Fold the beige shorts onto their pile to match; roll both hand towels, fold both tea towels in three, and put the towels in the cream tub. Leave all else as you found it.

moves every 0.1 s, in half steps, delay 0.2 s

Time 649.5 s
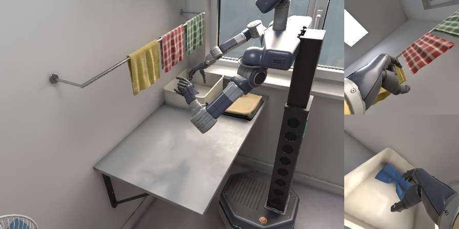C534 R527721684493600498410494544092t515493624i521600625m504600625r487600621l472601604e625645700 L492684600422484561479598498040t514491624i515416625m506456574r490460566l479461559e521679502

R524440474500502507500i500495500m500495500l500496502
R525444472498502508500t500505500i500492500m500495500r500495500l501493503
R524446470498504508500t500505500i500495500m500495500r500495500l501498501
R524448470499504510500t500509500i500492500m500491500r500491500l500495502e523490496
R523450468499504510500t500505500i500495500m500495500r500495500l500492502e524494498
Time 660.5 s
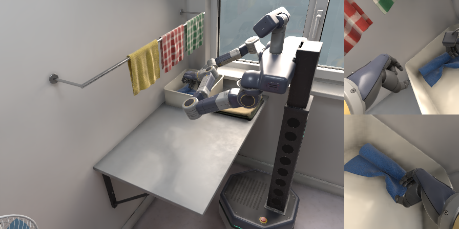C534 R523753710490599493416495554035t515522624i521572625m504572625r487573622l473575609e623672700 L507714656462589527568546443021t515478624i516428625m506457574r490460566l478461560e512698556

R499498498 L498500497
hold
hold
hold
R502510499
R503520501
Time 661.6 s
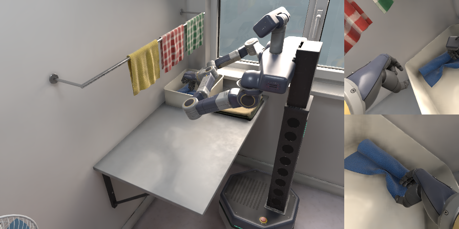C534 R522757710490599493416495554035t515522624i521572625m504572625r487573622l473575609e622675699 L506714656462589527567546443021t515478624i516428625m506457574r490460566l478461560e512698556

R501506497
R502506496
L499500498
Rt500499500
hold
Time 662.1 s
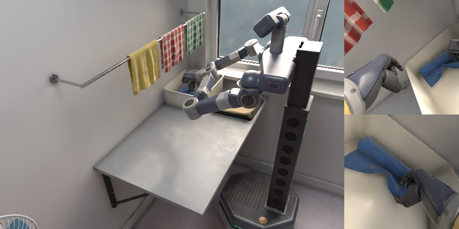C534 R523759710490599493416495554035t515522624i521572625m504572625r487573622l473575609e621676699 L507714656462588527567547443021t515478624i516428625m506457574r490460566l478461560e512698556

Rr500497500l500497500
R501504497t501505500i500497500m500499500r500494500l500494500
Rt501511498i500494499m500497499
Rt501514497i500492498m500496499
Rt501512497i500493498m500496499r500498500l500498500
Rm500497500r500498500l500498500
R501502497t500504500i500497500m500497500r500497500l500498500
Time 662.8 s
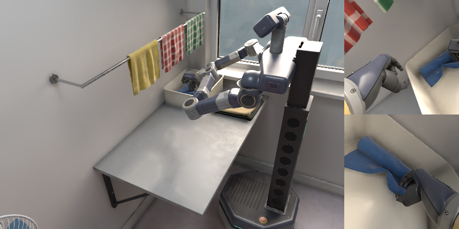C534 R522759711490599493416495554022t516531622i521567625m504570624r487567622l473569609e621676699 L506714656462588527567546443021t515478624i516428625m506457574r490460566l478461560e512698556

R502502496500500500500m500497500l500498500
R502502496t500503500i500497500m500497500r500497500l500498500
Rt500503499m500497500r500497500l500497500
Rt500504499i500497499m500497500r500497500l500497500
Ri500497499m500497500l500497500
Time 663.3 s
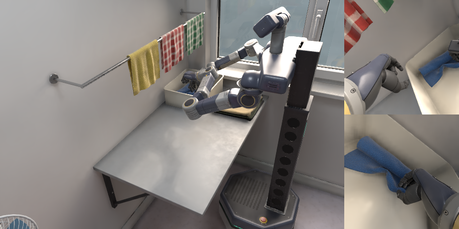C534 R522759711490599494416495554010t516538621i521561624m504566624r487563622l472566609e621676699 L506714656462588527567546443021t515478624i516428625m506457574r490460566l478461560e512698556

Rr500498500
Ri500497500m500498500
R501502497t500503499r500498500l500499500
Rm500498500
Rt500504499i500496499m500498500r500498500l500499500
Rl500499500
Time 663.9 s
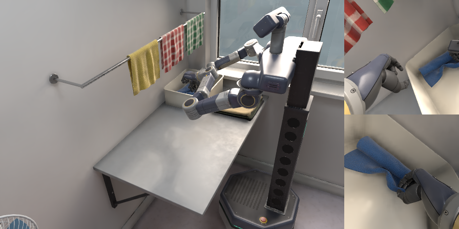C534 R522759711490599494416495554007t517540621i521560624m504562624r487560622l472562609e621676699 L506714656462588527567546443021t515478624i516428625m506457574r490460566l478461560e512698556

Rt500505499m500498500l500499500
Rr500499500l500499500
Ri499496499m500498500l500499500
Rt499505498r500498500l500499500
Ri500495499m500498500l500499500
Rm500498500l500499500
R502502496
Rt500506499i500495499l500499500
Rt500506498m500498499
Rt500507498r500499500
Ri499494498m500497500r500498500l500499500
Rm500497500 L501500502499500498500
R503494498 L498512520496498493500
R504488500l500499500 L495524540492496486500
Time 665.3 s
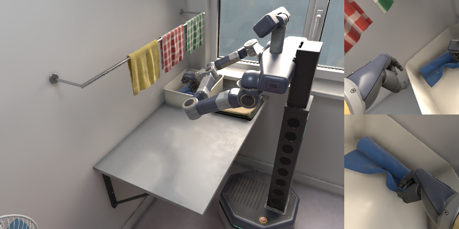C534 R522759711490599494416495554004t517540622i521559625m504560624r487556622l472558609e621676699 L506714656462589527568546443021t515478624i516428625m506457574r490460566l478461560e512698556

R505486504t500508497i500493498 L495530547490496483500
R503486505m500498499 L497532546492496482500
R503488505500500504500r500499500 L495536540493496483500
R506492506501500506500 L491538533493496483500
R506494506501498506500 L489540529492494482500
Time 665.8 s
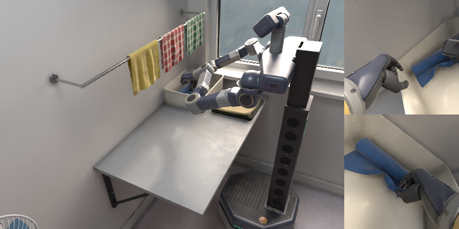C534 R523757712490599494416495554004t517540622i521559625m504559624r487555622l472557609e622674699 L505723667475595518575531442021t515478624i516428625m506457574r490460566l478461560e515697566

R505494509500498507500 L487542526491496484500e516492532
R506494510500500507500 L487544521492498486500e515494526
R506494510500500507500 L487548517493498488500e519500524
R506496510501498506500 L487552514494500490500
R507496512500498504500 L489556513494500490500
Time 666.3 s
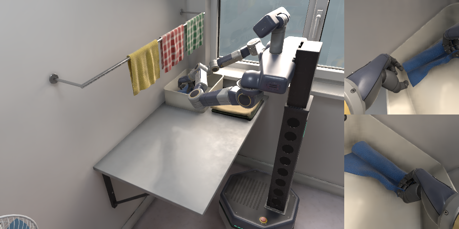C534 R524755715483598494416489554004t517540622i521559625m504559624r487555622l472557609e626675700 L503735675490599509581514443021t515478624i516428625m506457574r490460566l478461560e520696575

R507498512499498505500 L488558511494500490500
R507498512500500507500 L487556510494500490500
R504498507 L492534502
R502496499501500502500 L499508498
hold
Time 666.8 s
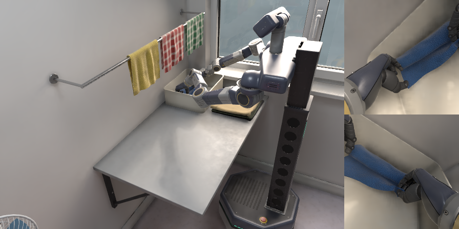C534 R525755719478597493416485553003t517540622i521559625m504559624r487555622l472557609e629676700 L499751678500600502582501442021t515478624i516428625m506457574r490460566l478461560e527698582

hold
R501498497
hold
hold
L502496496
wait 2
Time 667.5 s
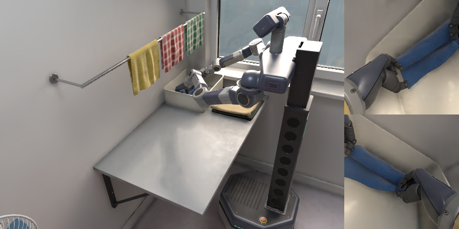C534 R525755720477597493416484553003t517540622i521559625m504559624r487555622l472557609e629676700 L499751679500600503582502442021t515478624i516428625m506457574r490460566l478461560e527698582

hold
L503512498499500498500
L503524498
L503526498499500498500
L502522496
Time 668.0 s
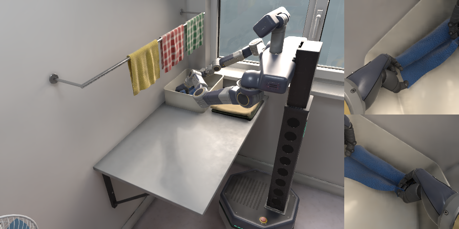C534 R525755720477597493416484553003t517540622i521559625m504559624r487555622l472557609e629676700 L500753679500600502582501442021t515478624i516428625m506457574r490460566l478461560e527698582

L502518496
L501514497500500500500
L501512497
L501508497t500499500
L502504496t500494499i500505499m500500499r500500499l501500499
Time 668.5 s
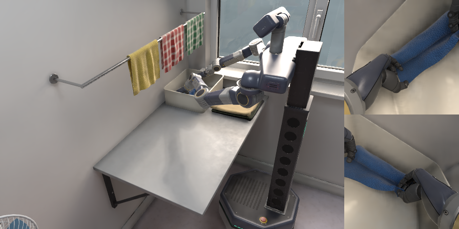C534 R525755720477597493416484553003t517540622i521559625m504559624r487555622l472557609e629676700 L500759678501600501582500442021t515478624i516428625m506457574r490460566l478461560e530700583

Lt501488498i501510498m500500497r500500497l501500497
Lt501486497i501513497
Li501510498m500500497r500500497l501500497
L500502496t500494499i500507499m500500497r500500497l501500497
R501498497 Lt500496500i500504500m500500497r500500497
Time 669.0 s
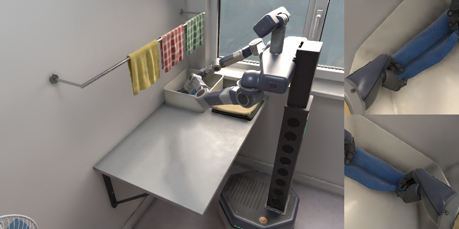C534 R525755720477597493416484553003t517540622i521559625m504559624r487555622l472557609e629676700 L500760679501600502582500442004t516466622i516439623m506457572r490460564l479461557e530700583

Lt500496500i500504500m500500497r500500497l500500498
Lt500495499i501505499m500500497r500500497l500500498
Lt500497500i500503500m500500497l500500498
Lt500496499i500504499m500500497r500499498l500499498
L501500497t500494499i500506499
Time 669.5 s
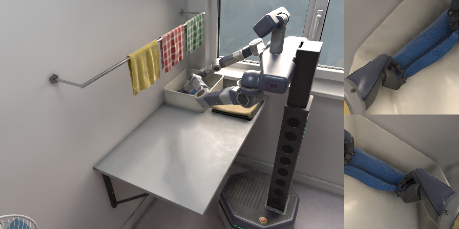C534 R525755720477597493416484553003t517540622i521559625m504559624r487555622l472557609e629676700 L500760679501600502582500442000t516462622i517443623m507457567r491460559l479460553e530700583

Lt500493498i501507498m500499498r499499499
Lt500493498i501508498r499499499l500499499
Lt501492498i502509497m500499499
Lm500499499r500499499
Lt501491497r500499499l500499499
Li501509497
L501502497r500498499
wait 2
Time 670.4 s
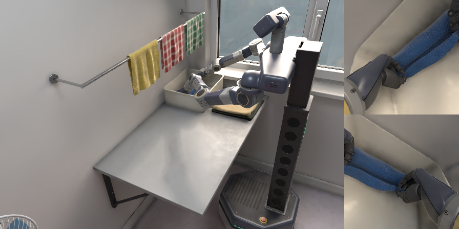C534 R525755720477597493416484553003t517540622i521559625m504559624r487555622l472557609e629676700 L500760679501600502582500442000t516461623i517444624m507455563r490458556l478458551e530700583

hold
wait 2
R501492497 L501488497501500502500
R502484499501500502500 L501476497
R500480500502500503500 L502468499504500502500
R498480501504500502500 L500468500505500504500i501509497e488488495
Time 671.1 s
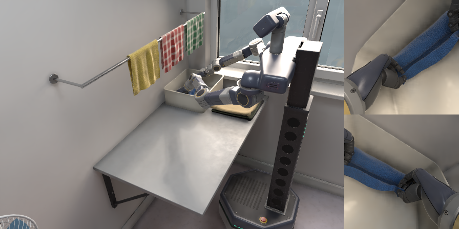C534 R525754720477597493416484553003t517540622i521559625m504559624r487555622l472557609e629675700 L500758679500600502582501442000t516461623i516444624m507455563r490457556l478458550e530700583

R497480499502500503500t500508498 L497470499505500504500
R496480500502500503500 L497470499504500502500t501491497
R494480501502500503500 L498472501504500502500i502510496
R494480501502500503500i500492497m500497499r500499500l500499500 L497474502504500502500t501490497
R494478501502500503500t500508497 L494474501505500504500
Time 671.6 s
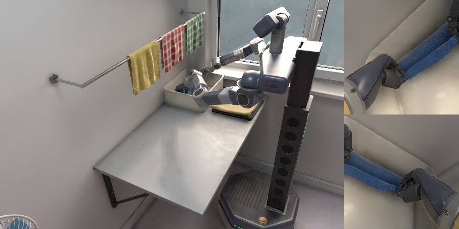C534 R524749721474597495417481552003t517541623i521559625m504559624r487555622l472557609e630673700 L499750680497600506582506442000t516461623i516444624m507455563r490457556l478458550e527698582

R492476502502500503500 L491472501505500504500
R489476504504500502500 L489474502505500504500
R486476508505500504500 L487476505506500506500
R484482509503500505500 L486480508506500506500
R483486507502500503500 L485486506506502506500
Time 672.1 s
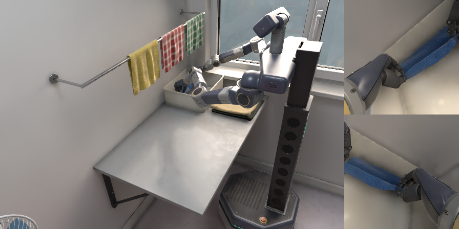C534 R521743723472596497418477552003t517541623i521559625m504559625r487554622l472556609e630671700 L496743681493599510581511443000t516460623i517444624m507455563r490457556l478458550e525696581

R483492507503500505500 L483492507507502508500
R482496508503500505500 L481498507508500507500
R482500508503500505500 L483500507507500505500
R481500507504500507500 L482500508506500506500
R483502507506500506500 L483500507507500508500
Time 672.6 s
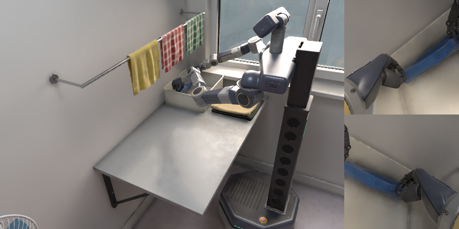C534 R516741726467594499419472551003t517541622i521559625m504559625r487554622l472556609e627672700 L491741684488598516580519443000t516460623i517444624m507455563r490457556l478458550e525696581

R485502506505500504500 L485500506507500508500
R487500505503500505500 L487502505506500506500
R489502504 L489504504506500506500
R489506502502500503500 L490506503506500506500
R492510502505502504500 L492508502506500506500
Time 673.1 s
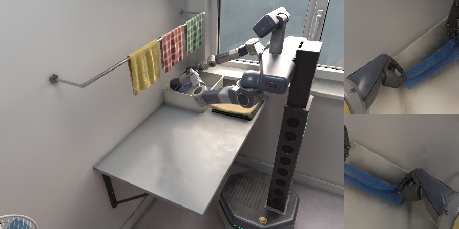C534 R511742729463593502420467550003t517541622i521559625m504559625r487554622l472556609e623675699 L486742687482596521579527444000t516460623i517444624m507455563r490457556l478458550e526696582

R492510502505502504500 L494512501504500507500
R494512501502500503500 L494514501504500507500
R493512500503500505500 L496514500505500504500
R495512499 L496512498505500504500
R499508498501500502500 L499506498
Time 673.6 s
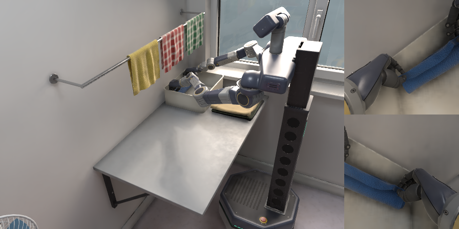C534 R508745731460591505421463549003t517541622i521560625m504559625r487554622l472556609e620678699 L484745689476594525577534446000t516460623i517444624m507455563r490457556l478458550e527697583

hold
hold
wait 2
R501498495 L500498496
hold
R502496492 L500498496
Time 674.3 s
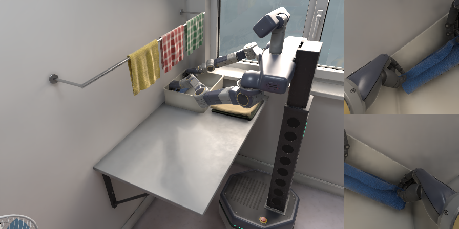C534 R507747731458591505422461549003t517541622i521560625m504558625r487554622l472556609e620681698 L483747689475593526576536446000t516460623i517444624m507455563r490457556l478458550e528698583

hold
R501498495
hold
hold
R500502496 L501504497
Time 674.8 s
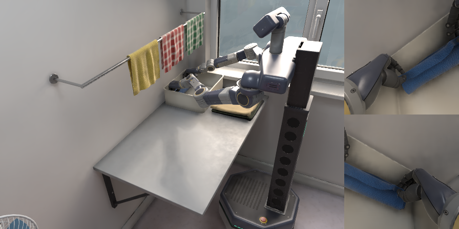C534 R508747731458591505422461549003t517541622i521560625m504558625r487554622l472556609e621682698 L483747689475593526576536446000t516460623i517444624m507455563r490457556l478458550e528698583

R498506497 L499508498
R500508496 L499506498
R501506497 L501502497
L501502497
hold
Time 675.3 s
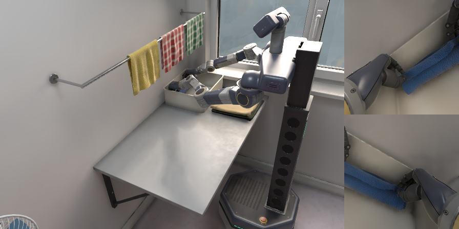C534 R507748731458591505422461549003t517541622i521560625m504558625r487554622l472556609e620682698 L483748689475593526576536446000t516460623i517444624m507455563r490457556l478458550e529698583

R501496495t499504498i499494498m500498499r500502500l500502500 L502498496t500495499i501507498m500500502r500501502l500501501
Rt498495501i499500499m500502500r500507500l500506500 L504496495t499504501i499499500m500501504r500502505l501502505
R503496494t498489502i500504500m500506501r500508499l500506500 Lt499510502i499493501m500501509r500504507l501502508
R505494493t498490502r500508500l500507500 L501496495m500501506r500502507l500501504
R505494493t499488501i500508501m501509501r500509500l500508500 L503494494t500512501i499491501l500500502
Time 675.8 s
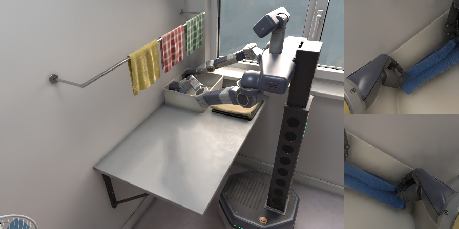C534 R507748731458591505422461549006t516538623i521560625m504559625r487558622l472560609e619682698 L483748689475593526576536446000t516462623i516442625m507456565r490458559l479460554e529699583

R503494494t500493500i500505500m501508500l500507500 L506492494t500507500m500500502r500499503l500500502
R503488494t500496500m500504500l500505500 L504488495t500504500r500500502l500500502e495490503
R501482495r500501500 L500484496m499500502
R501478495 L501478497m499500502l500501501
R501478495m500499500 L502476496
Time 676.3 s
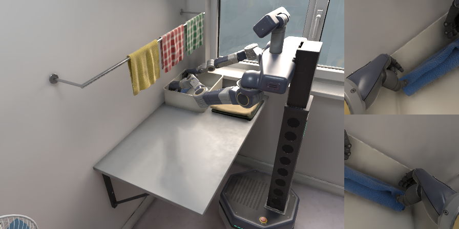C534 R508746731458591505422461549027t515526624i521567625m504569625r487568622l472569609e621683698 L484747689475593526576536446015t515474625i515433626m507456572r490460566l478460559e527698582

R501476495t500501500e501490502 L501474497m500500502
R501474495 L501472497m500500501l501500500
R502470496 L501470495
R504468495 L504468495
R507464492 L508466493
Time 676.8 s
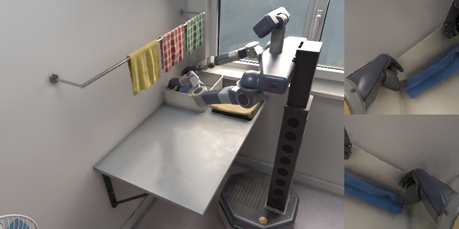C534 R508740731458591505422461549026t515526624i521567625m504568625r487568622l472570609e623680699 L484740689475593526576536446015t515474625i515432626m506457574r490460566l479461559e526696582

R508464491 L508466493
R507478492 L506478494
L502492496
R500498496 L501498497
hold
